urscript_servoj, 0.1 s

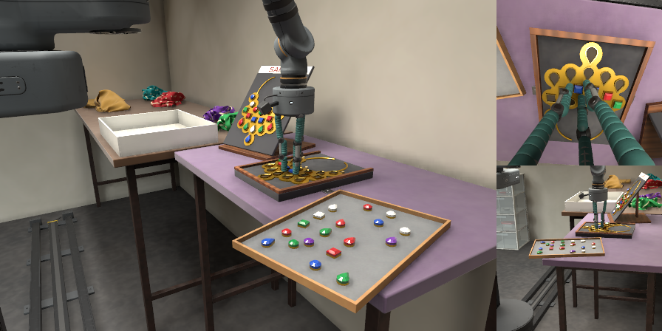R joints 15 -31 67 82 -9 37 -42, 622 73 41, -1 0 -100, -74 67 1, 26. Torso joints 840. Camera 98 -652 325, 46 84 -30, 87 -49 -3
servoj([0.2690, -0.5401, 1.1715, 1.4231, -0.1632, 0.6465, -0.7341])
rq_move(204)
set_torso([0.840])

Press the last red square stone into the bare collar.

servoj([0.2711, -0.5419, 1.1703, 1.4260, -0.1602, 0.6439, -0.7358])
